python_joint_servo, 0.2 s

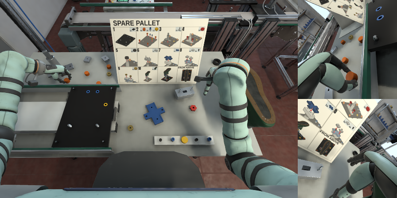R joints 20 14 -4 125 44 -131 76, 457 -250 121, 0 0 -100, 94 -34 0, 81, tips 13 -10 103, 18 89 104, 3 90 105. L joints 30 44 4 68 98 -93 -30, 532 417 51, 1 1 -100, -67 74 0, 10, tips 13 -23 104, 13 -53 105, 6 -38 53. Torso joints 257. Base. Head 0 54. Camera 121 1 586, 49 0 -87, 0 -100 0
right.servo_j([0.348, 0.236, -0.065, 2.178, 0.765, -2.286, 1.329])
right.gripper.move(0.081)
right.move_thumb(0.013, -0.010, 0.103)
right.move_index(0.018, 0.089, 0.104)
right.move_middle(0.003, 0.090, 0.105)
left.servo_j([0.522, 0.761, 0.064, 1.193, 1.703, -1.614, -0.527])
left.gripper.move(0.010)
left.move_thumb(0.013, -0.023, 0.104)
left.move_index(0.013, -0.053, 0.105)
left.move_middle(0.006, -0.038, 0.053)
torso.move(0.257)
base.move(0.000, 0.000, 0.000)
head.move(0.001, 0.948)

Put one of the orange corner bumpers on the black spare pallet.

left.servo_j([0.525, 0.822, 0.045, 1.294, 1.864, -1.764, -0.490])
left.gripper.move(0.000)
left.move_thumb(0.014, -0.035, 0.101)
left.move_index(0.015, -0.041, 0.101)
